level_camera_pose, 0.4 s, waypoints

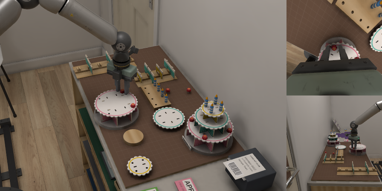R -76 918 1205, 0 100 1, 87 1 -48, 30. Base. Camera 1004, 1 62 79, 100 -1 0
R481729551500600501587501452030 B500500500

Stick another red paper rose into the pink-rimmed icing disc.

R484723553502600502586500449030
